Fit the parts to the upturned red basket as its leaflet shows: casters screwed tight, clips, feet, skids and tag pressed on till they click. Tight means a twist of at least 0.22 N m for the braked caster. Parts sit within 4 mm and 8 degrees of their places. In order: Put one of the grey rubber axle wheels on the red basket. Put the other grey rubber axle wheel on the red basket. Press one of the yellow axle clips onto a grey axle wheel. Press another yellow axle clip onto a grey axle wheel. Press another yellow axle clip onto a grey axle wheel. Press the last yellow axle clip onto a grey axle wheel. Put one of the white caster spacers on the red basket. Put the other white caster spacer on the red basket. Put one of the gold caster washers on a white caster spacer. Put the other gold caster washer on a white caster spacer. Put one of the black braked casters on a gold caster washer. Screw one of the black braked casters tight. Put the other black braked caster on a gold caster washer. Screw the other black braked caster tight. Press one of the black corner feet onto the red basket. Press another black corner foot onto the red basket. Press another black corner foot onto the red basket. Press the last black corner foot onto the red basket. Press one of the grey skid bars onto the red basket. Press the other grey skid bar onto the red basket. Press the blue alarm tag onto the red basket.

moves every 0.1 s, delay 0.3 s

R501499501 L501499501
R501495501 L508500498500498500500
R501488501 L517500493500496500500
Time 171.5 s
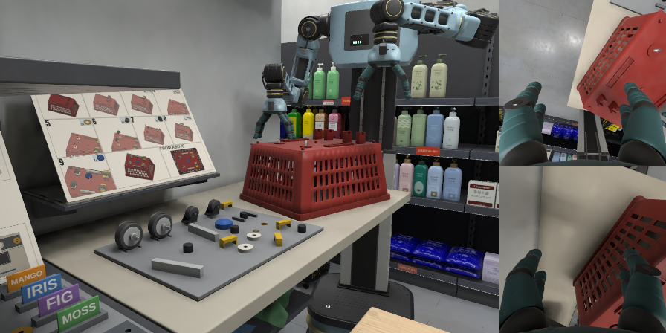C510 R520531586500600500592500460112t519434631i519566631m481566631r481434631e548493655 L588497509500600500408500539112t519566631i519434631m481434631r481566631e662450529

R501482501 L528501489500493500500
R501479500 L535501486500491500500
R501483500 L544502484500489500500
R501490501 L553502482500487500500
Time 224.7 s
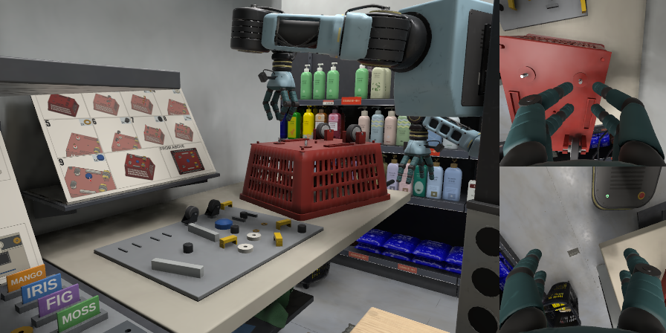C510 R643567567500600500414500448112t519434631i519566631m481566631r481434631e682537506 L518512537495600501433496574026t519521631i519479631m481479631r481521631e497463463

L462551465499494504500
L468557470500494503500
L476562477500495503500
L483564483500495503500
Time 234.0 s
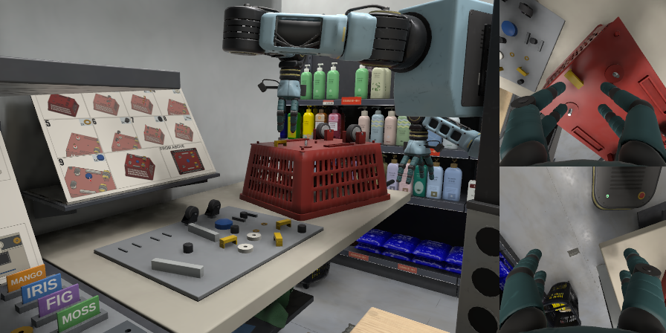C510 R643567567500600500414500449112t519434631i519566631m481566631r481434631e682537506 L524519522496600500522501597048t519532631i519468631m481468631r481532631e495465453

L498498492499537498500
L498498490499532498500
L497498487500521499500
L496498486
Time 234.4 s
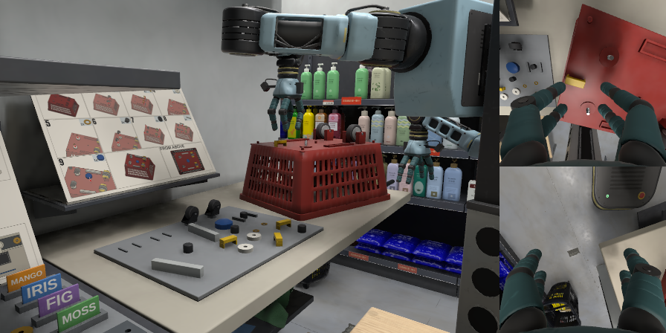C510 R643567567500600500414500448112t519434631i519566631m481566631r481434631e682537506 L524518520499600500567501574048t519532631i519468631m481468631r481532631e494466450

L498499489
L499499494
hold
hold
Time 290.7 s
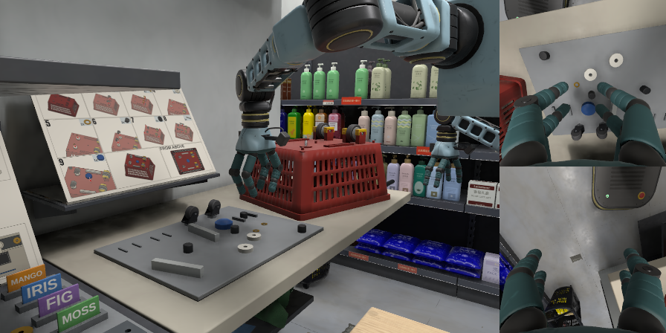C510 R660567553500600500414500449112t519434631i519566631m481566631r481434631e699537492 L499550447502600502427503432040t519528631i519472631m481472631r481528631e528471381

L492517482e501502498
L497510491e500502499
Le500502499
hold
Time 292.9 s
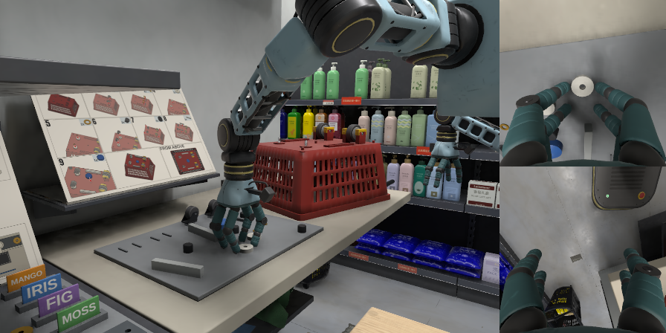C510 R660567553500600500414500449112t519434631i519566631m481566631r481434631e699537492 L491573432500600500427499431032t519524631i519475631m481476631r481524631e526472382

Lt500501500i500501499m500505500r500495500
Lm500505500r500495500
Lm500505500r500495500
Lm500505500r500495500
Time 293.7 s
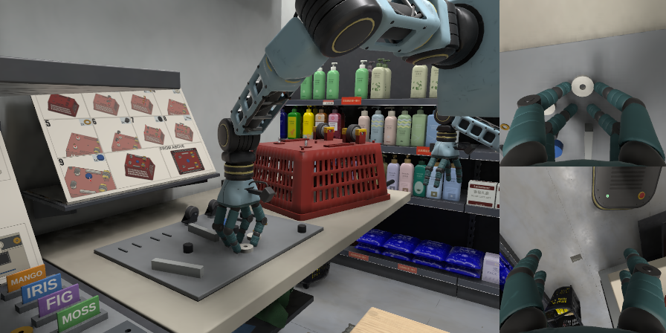C510 R660567553500600500414500449112t519434631i519566631m481566631r481434631e699537492 L491572432499600500427499431030t519523631i519476631m481485632r481513631e526472382

Lm500507500r500495500
Lm500507499r500495500
Lt500495499i500506499m500506497r500496498
Li500507498r500496497
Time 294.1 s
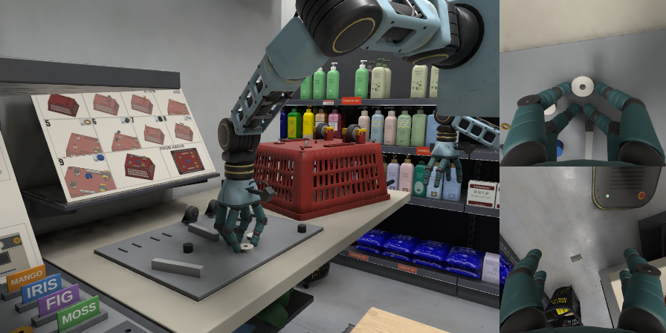C510 R660567553500600500414500449112t519434631i519566631m481566631r481434631e699537492 L491572432499600500427499431030t519523631i519476631m481489632r481508631e526472382

Lt500494498i500508498m500507496r500496497
Lt500495499m500506497
hold
Lt500496499
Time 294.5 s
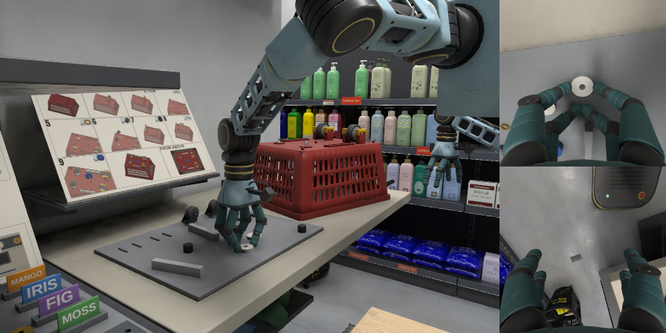C510 R660567553500600500414500449112t519434631i519566631m481566631r481434631e699537492 L491573432499600500427499431028t519521631i519477631m481492631r481505630e526472382

L501498500
L501493501
L502486504
L507476513
L512467524500501500500
L518458536500503500500e501502501
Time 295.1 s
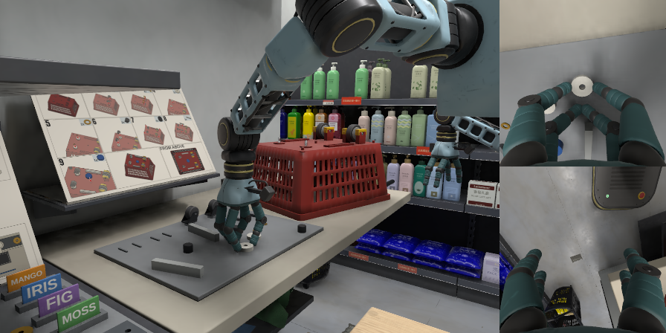C510 R660567553500600500414500449112t519434631i519566631m481566631r481434631e699537492 L490571432499600500427499431028t519521631i519477631m481493631r481505630e526472382

L522453545500504500500
L525449551500505500500
L526449554500506500500
L526449555500506499500
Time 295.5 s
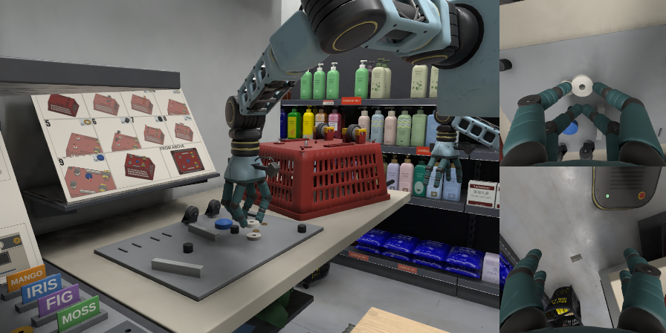C510 R660567553500600500414500449112t519434631i519566631m481566631r481434631e699537492 L495560441499600500426499433028t519521631i519477631m481493631r481505630e528471381

L526451556500506499500
L527453558500506499500
L528457559500507500500
L528464556500506500500
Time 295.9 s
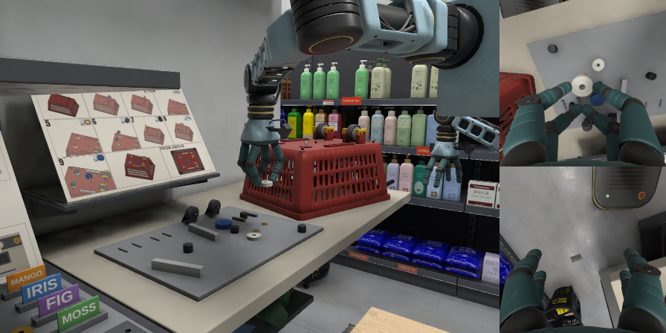C510 R660567553500600500414500449112t519434631i519566631m481566631r481434631e699537492 L503542460499600500422499438028t519521631i519477631m481493631r481505630e523472386

L528472553500506500500
Re500500499 L529477554500505499500e484491555
L531480557500505499500
L533480562501505500500
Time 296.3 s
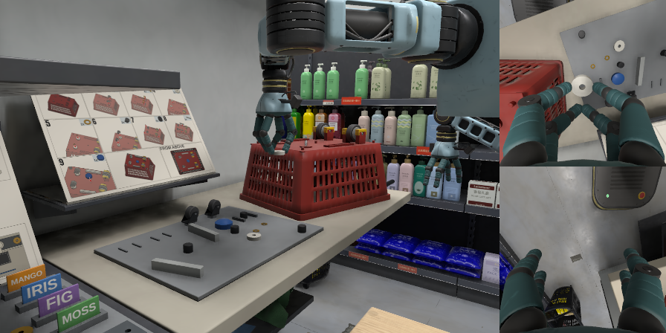C510 R660567553500600500414500449112t519434631i519566631m481566631r481434631e699537492 L512528480499600499417498444028t519521631i519477631m481493631r481505630e515471402

L535481563501505500500
L533483560501505500500
L529487552
L522493538501502500500
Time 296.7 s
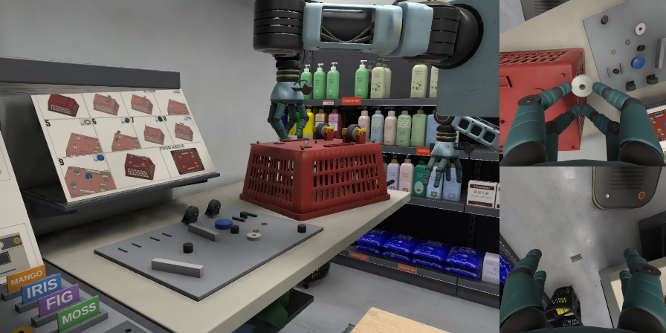C510 R660567553500600500414500449112t519434631i519566631m481566631r481434631e699537492 L523521501499600499414499449028t519521631i519477631m481493631r481505630e510468423

L515498524
L508501512
hold
hold
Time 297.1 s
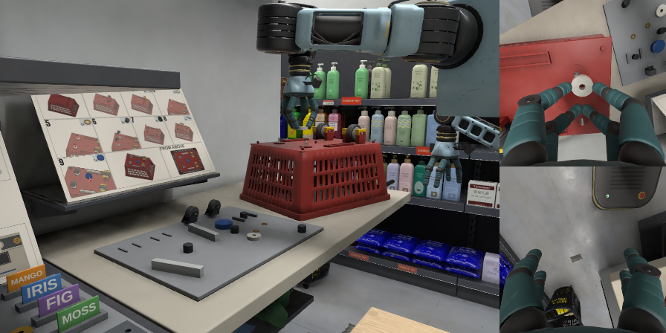C510 R660567553500600500414500449112t519434631i519566631m481566631r481434631e699537492 L533517518499600498412499452028t519521631i519477631m481493631r481505630e512466443

hold
hold
hold
L500500498
hold
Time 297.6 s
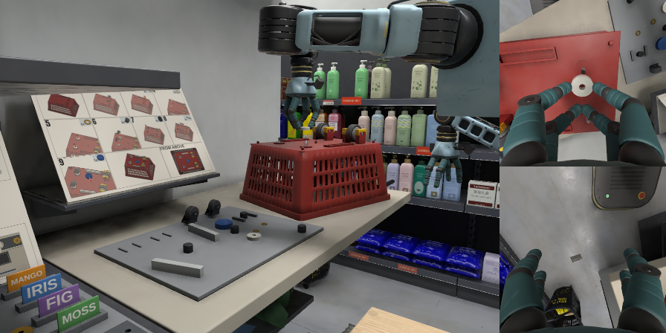C510 R660567553500600500414500449112t519434631i519566631m481566631r481434631e699537492 L534517520499600499412499452028t519521631i519477631m481493631r481505630e513466447

hold
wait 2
L501505497
L503510495500500501500
L504515493
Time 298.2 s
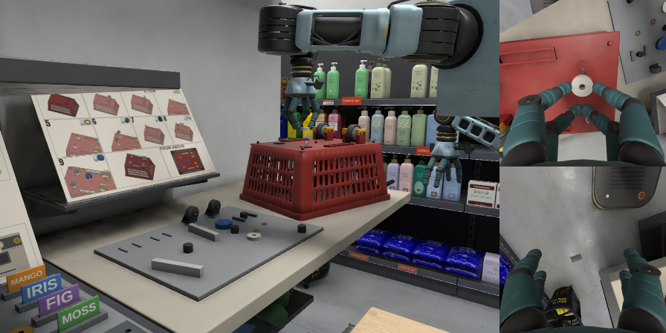C510 R660567553500600500414500449112t519434631i519566631m481566631r481434631e699537492 L534518520499600499412499452028t519521631i519477631m481493631r481505630e513466446

L504515492
L503514493
L502512496
L501511498
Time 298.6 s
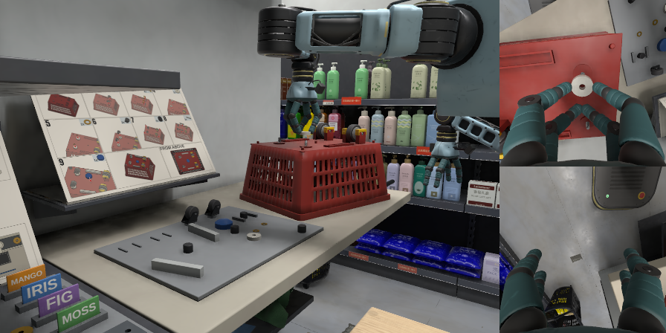C510 R660567553500600500414500449112t519434631i519566631m481566631r481434631e699537492 L534521518498600499412498452028t519521631i519477631m481493631r481505630e513467446

L500510499
L500509499e500501500
L501508499e501499503
L501505499
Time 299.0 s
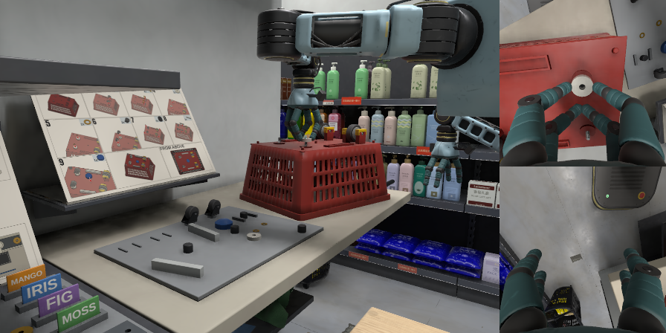C510 R660567553500600500414500449112t519434631i519566631m481566631r481434631e699537492 L535526517498600499412498452028t519521631i519477631m481493631r481505630e512469445

hold
hold
hold
Lt500498499i500504499m500503499r500498499
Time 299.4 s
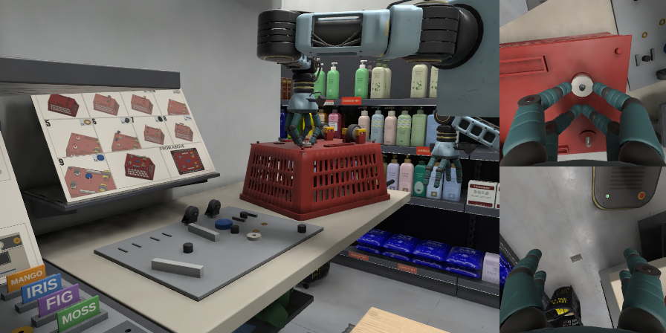C510 R660567553500600500414500449112t519434631i519566631m481566631r481434631e699537492 L535529517498600499412498452028t519521631i519477631m481493631r481505630e512469445

Lt500501500i500501500m500501500r500501500
Lt500502500i500498500m500498500r500502500
Lt500504500i500495500m500496500r500504500
Lt500510500i500489500m500483500r500516500
Lm500481500r500520501
Lt500503500i500496500r500518501
Li500502500m500491500
L500496499i500504500
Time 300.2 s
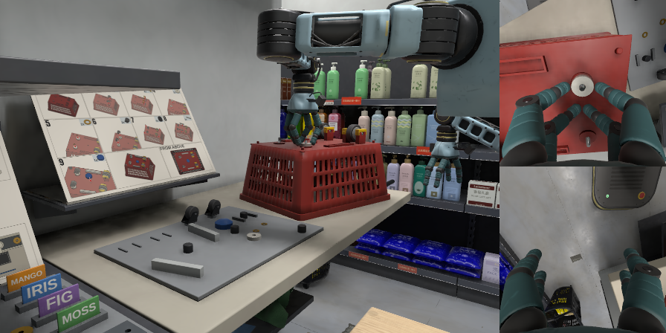C510 R660567553500600500414500449112t519434631i519566631m481566631r481434631e699537492 L535528517498600499412498452037t519526631i519473631m481488631r481510630e512469445

L500490499m500498500
L497484492500502500500t500499500m500499500
L491479481500507500500
L483478465500516500500i500501500
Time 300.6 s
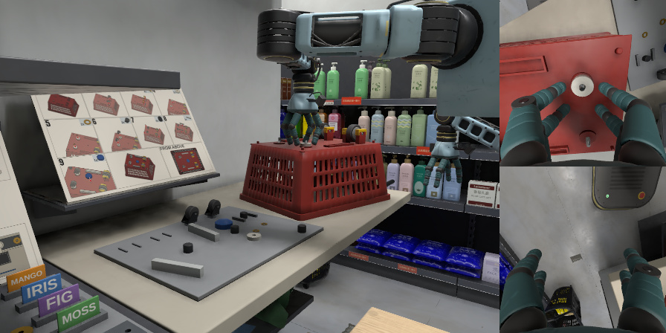C510 R660567553500600500414500449112t519434631i519566631m481566631r481434631e699537492 L535528517498600499412498452044t519529631i519470631m481473631r481527631e512469445

L474480449500526500500
L470489439500535500500
L469501436499541500500
L472514439499544500500
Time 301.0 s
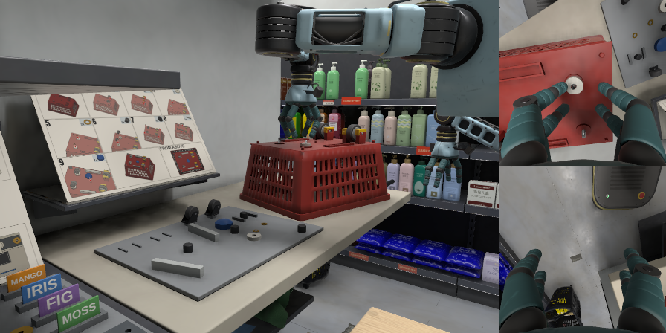C510 R660567553500600500414500449112t519434631i519566631m481566631r481434631e699537492 L532522512498600500409498459041t519529631i519471631m481472631r481528631e511467438

L476525444498545500500
L479532448498545500500
L481536451499545500500
L482538453499545500500
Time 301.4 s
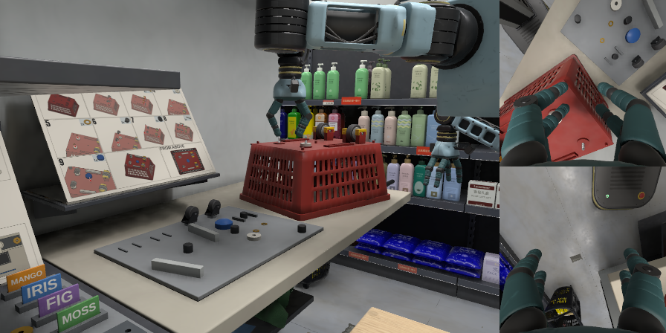C510 R660567552500600500414500449112t519434631i519566631m481566631r481434631e699537492 L521521491499600501400498504041t519528631i519472631m481472631r481528631e511469415

L483541453499545500500
L483544452499544500500
L482548449500544501500
Re500500499 L483548451500540501500e520500473
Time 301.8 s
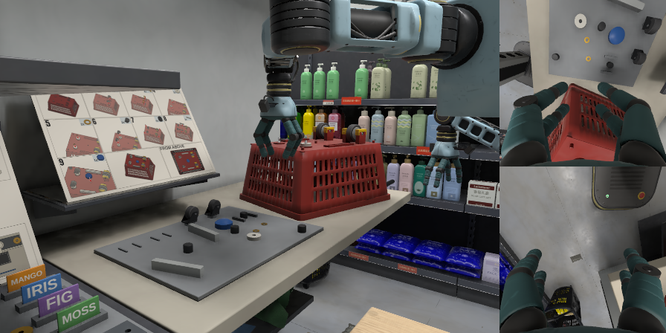C510 R660567553500600500414500449112t519434631i519566631m481566631r481434631e699537492 L513533474500600501417499556041t519528631i519472631m481472631r481528631e517472397

L485546454500534501500
L489538464500524501500
L493529476
L496517487500505501500
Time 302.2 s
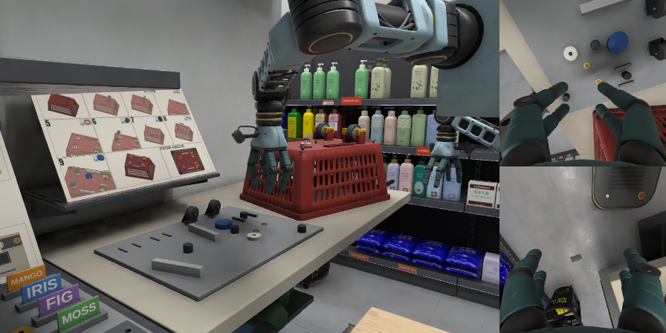C510 R660567553500600500414500449112t519434631i519566631m481566631r481434631e698537492 L507550457500600500456500590041t519528631i519472631m481472631r481528631e524471386

L499508494
hold
hold
hold
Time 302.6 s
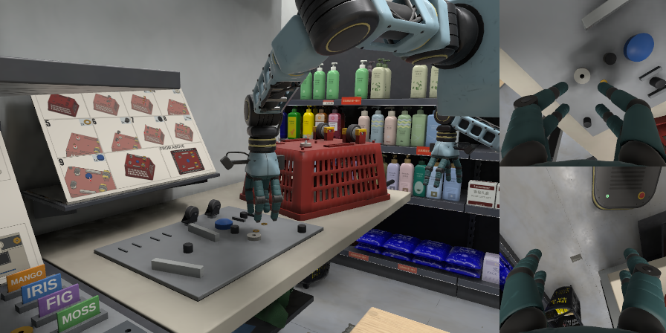C510 R660567553500600500414500449112t519434631i519566631m481566631r481434631e698537492 L503562447500600500476500597041t519528631i519472631m481472631r481528631e526471383

hold
hold
L502499501
hold
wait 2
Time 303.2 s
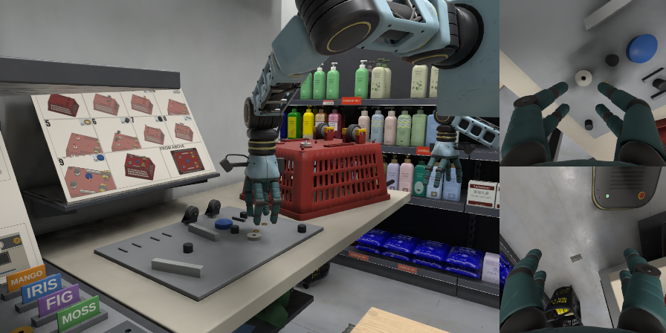C510 R660567553500600500414500449112t519434631i519566631m481566631r481434631e698537492 L503562446500600500477500597041t519528631i519472631m481472631r481528631e526471383

L501505500
L501512500
L501519500
L501522500
L501521500500500500500
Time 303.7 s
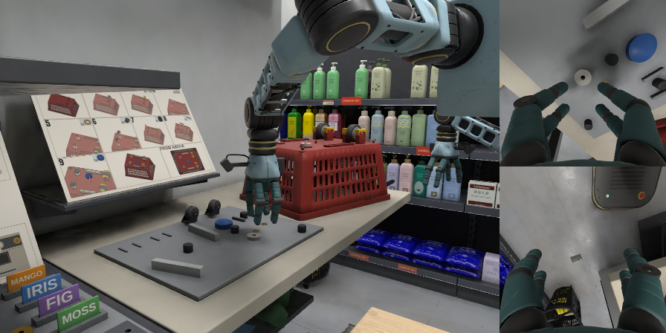C510 R660567553500600500414500449112t519434631i519566631m481566631r481434631e698537492 L503563447500600500477500597041t519528631i519472631m481472631r481528631e526471383

L501517499
L501509499
hold
hold
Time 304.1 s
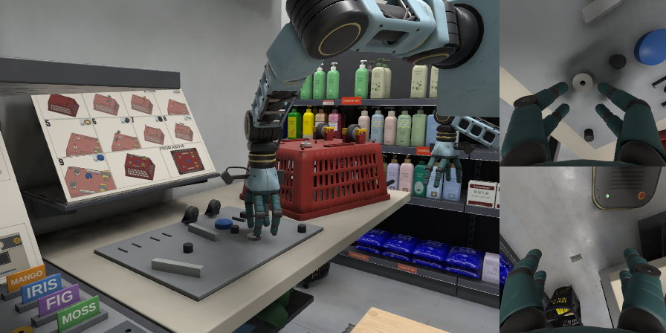C510 R660567553500600500414500449112t519434631i519566631m481566631r481434631e698537492 L503570447500600500477500597041t519528631i519472631m481472631r481528631e523472386

Lt500495500i500505500m500505500r500495500
hold
Lt500495500i500505500m500505500r500495500
Lt500495500i500505500m500505500r500495500
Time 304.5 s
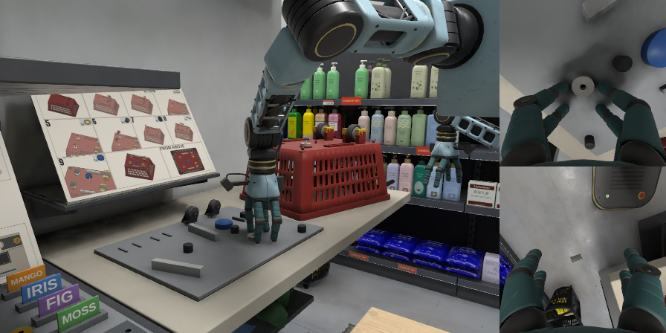C510 R660567553500600500414500449112t519434631i519566631m481566631r481434631e698537492 L503573447500600500477500597041t519528631i519472631m481472631r481528631e522473388

Lt500495500i500505500m500505500r500495500
Lt500495500i500505500m500505500r500495500
Lt499500500i500501500m500505500r500495500
Lt500501500m500505500r500495500
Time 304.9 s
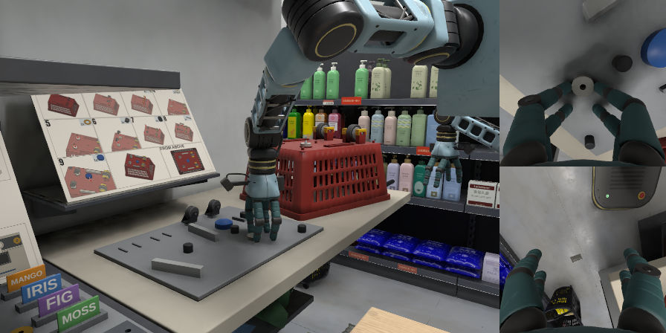C510 R660567553500600500414500449112t519434631i519566631m481566631r481434631e698537492 L503573447500600500477500597028t519522631i519478631m481478631r481522631e522473388

L501500500m500505500r500495500
Lm500505500r500495500
Lm500505500r500495500
Lm500505500r500495500
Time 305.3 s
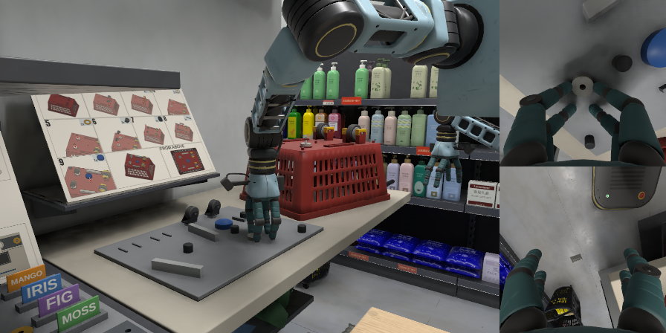C510 R660567553500600500414500449112t519434631i519566631m481566631r481434631e698537492 L503572447500600500477500597028t518522632i519478632m481483631r481516631e522473388

Lm500505500r500495500
Lm500505500r500495500
Lm500505500r500495500
Lm500505500r500495500
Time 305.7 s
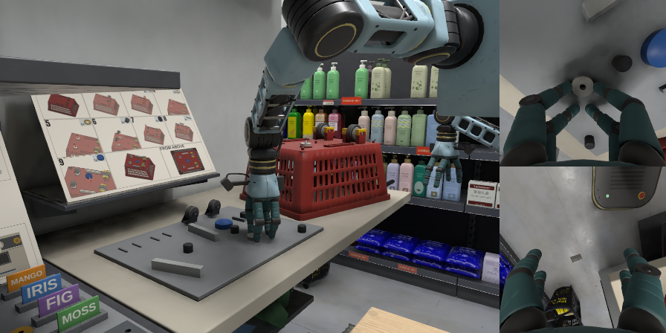C510 R660567553500600500414500449112t519434631i519566631m481566631r481434631e698537492 L503573447500600500477500597028t519522632i519478632m481489631r481511631e522473388

Lt500496499i500506498m500503498r500496498
Lt500495498i500508498m500504497r500495497
Lt500494498i500508498m500505497r500494497
Lt500495499
hold
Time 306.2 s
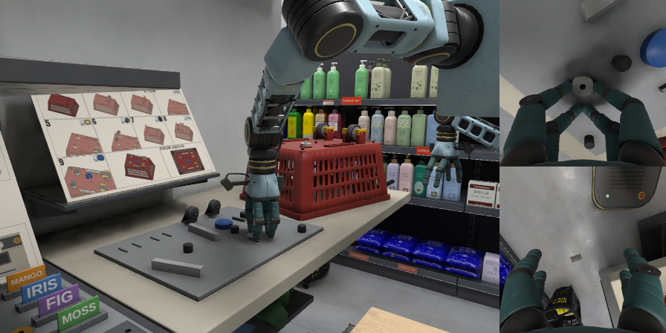C510 R660567553500600500414500449112t519434631i519566631m481566631r481434631e698537492 L503573447500600500477500597027t519521631i519479631m481493631r481507631e522473388

hold
L501493500
L502486503
L503474512500501500500
L505465524
L508455536500503500500
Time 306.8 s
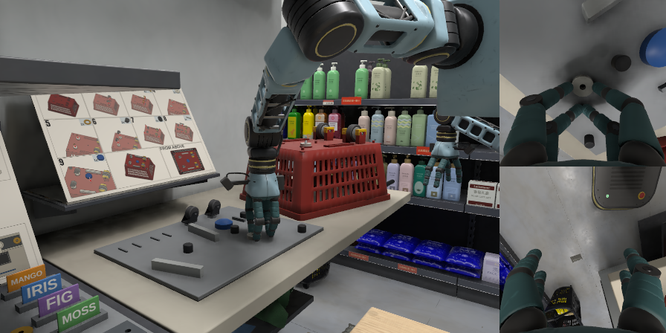C510 R660567553500600500414500449112t519434631i519566631m481566631r481434631e698537492 L503572447500600500477500597025t519520631i519479631m481493630r481506631e522473388

L510450546500504500500
L511446552500505500500
L512446554500505500500
L513446556500506500500
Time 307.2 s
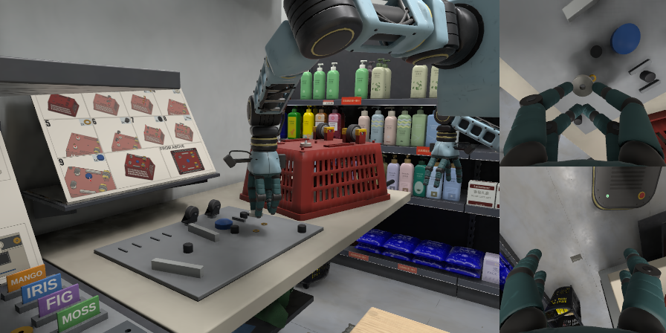C510 R660567553500600500414500449112t519434631i519566631m481566631r481434631e698537492 L505559456500600500479500598025t519520631i519479631m481493630r481506631e522472388

L514447557500507500500
Re499500500 L514450559500507499500e481492551
L515453560500506499500
L516461558500506500500
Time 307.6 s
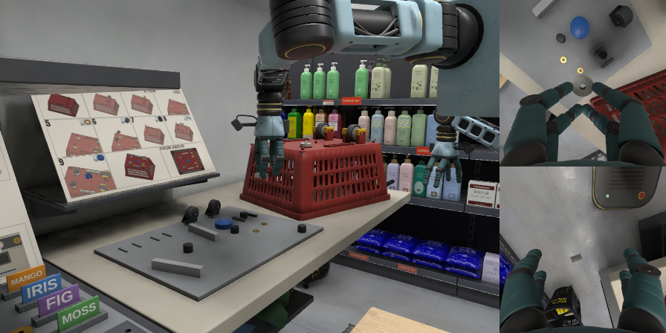C510 R660567553500600500414500449112t519434631i519566631m481566631r481434631e698537492 L509540475499600500485500599025t519520631i519479631m481493630r481506631e516472397

L518471556501505500500
L519479557501505500500
L521483560501505500500
L522485565501505501500
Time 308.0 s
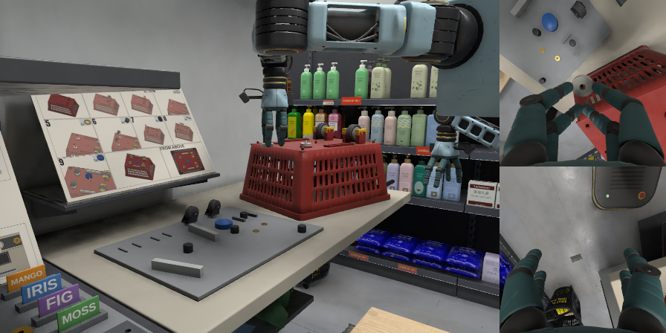C510 R660567553500600500414500449112t519434631i519566631m481566631r481434631e698537492 L514525495500600499493501600025t519520631i519479631m481493630r481506631e511469416

L524486567501505501500
L523488564501504501500
L520491555501503500500e521493556
L515497540
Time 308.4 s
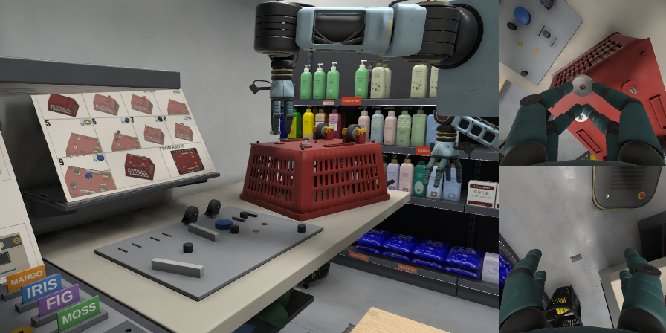C510 R660567553500600500414500449112t519434631i519566631m481566631r481434631e698537492 L521519517500600500499500600025t519520631i519479631m481493630r481506631e511467438

L510501526502501501500
L505502513
hold
L500500500501500500500
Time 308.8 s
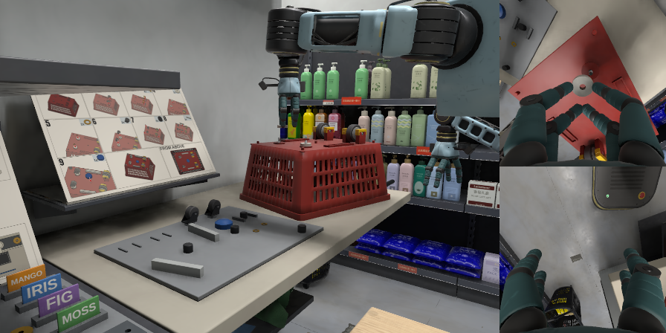C510 R660567553500600500414500449112t519434631i519566631m481566631r481434631e698537492 L527517535500600499502501600025t519520631i519479631m481493630r481506631e518465458

hold
hold
hold
hold
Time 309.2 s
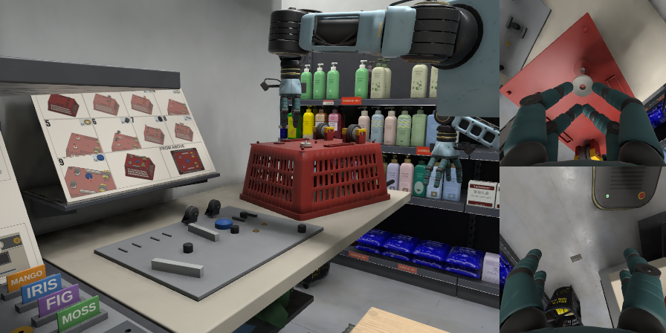C510 R660567553500600500414500449112t519434631i519566631m481566631r481434631e698537492 L528517538500600500503500600025t519520631i519479631m481493630r481506631e519465461

L500500498
L499500498
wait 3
L498505499
L496510499
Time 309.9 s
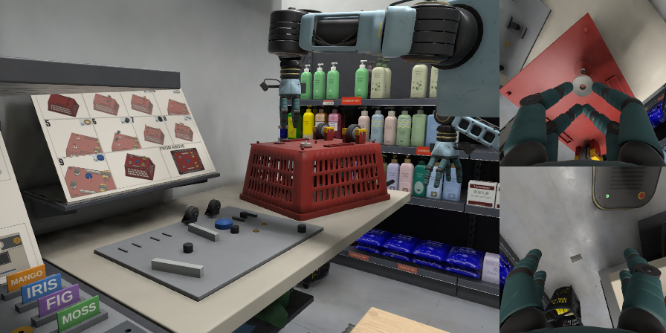C510 R660567553500600500414500449112t519434631i519566631m481566631r481434631e698537492 L528517537500600501503499600025t519520631i519479631m481493630r481506631e519465461

L493515499
L492516500
L494514500499500500500
L497512499
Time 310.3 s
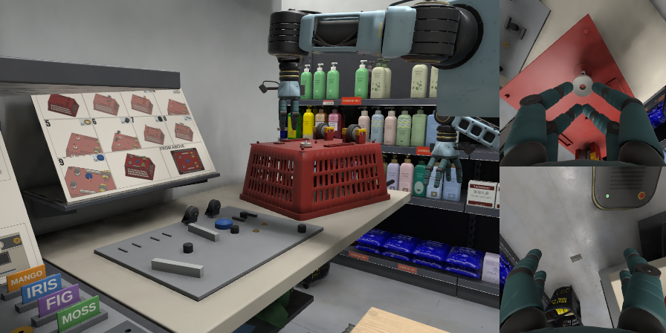C510 R660567553500600500414500449112t519434631i519566631m481566631r481434631e698537492 L527520537500600501503499600025t519520631i519479631m481493630r481506631e519465461

L500511499
L501510499
L501509499
L501508499
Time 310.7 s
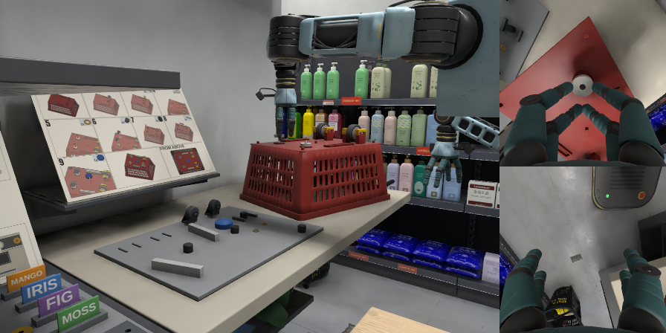C510 R660567553500600500414500449112t519434631i519566631m481566631r481434631e698537492 L525525538500600499502501600025t519520631i519479631m481493630r481506631e519468461

hold
hold
hold
hold
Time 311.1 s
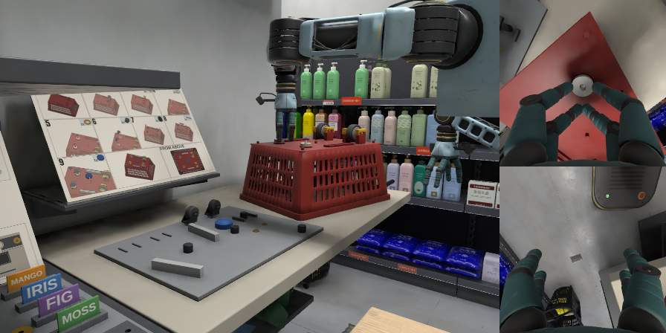C510 R660567553500600500414500449112t519434631i519566631m481566631r481434631e698537492 L525528538500600499503501600025t519520631i519479631m481493630r481506631e519469461

Lt500498499i500504499m500502499r500498499
Lt500499500i500499500m500501500r500501500
Lt500502500i500498500m500498500r500502500
Lt500504500i500496500m500496500r500504500
Lt500511500i500490500m500483500r500516500
Lt500510500i500490500m500481500r500520500
Lt500504500i500495500m500483500
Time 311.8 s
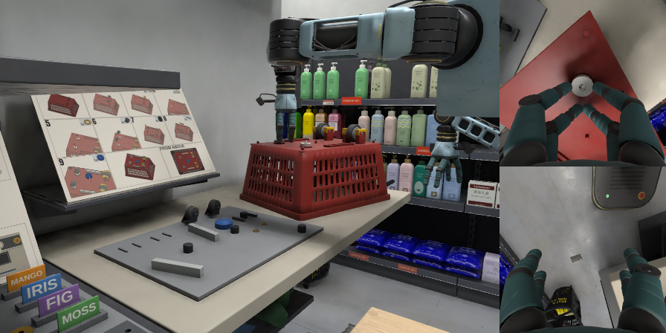C510 R660567553500600500414500449112t519434631i519566631m481566631r481434631e698537492 L525528538500600500503500600028t519522631i519477631m481492631r481507631e519469461

Li500501500r500511500
Lt500498500r500505500
Li500502500
L500497499
